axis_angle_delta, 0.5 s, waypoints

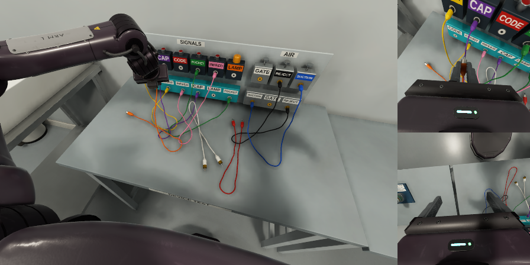R 344 -383 381, 0 0 -100, 0 100 0, 110. L 632 319 188, 59 23 -77, 37 -93 0, 13. Base. Head 14 52. Camera 128 18 583, 60 15 -79, 24 -97 0

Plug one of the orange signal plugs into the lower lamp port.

right position: 0.0 0.0 0.0; rotation: 0.96 -0.29 0.03 0.1
left position: 1.6 -12.0 0.9; rotation: -0.03 -0.04 -1.00 10.7; gripper: 0.0
base: 0.0 0.0 0.0
head: -0.1 0.0
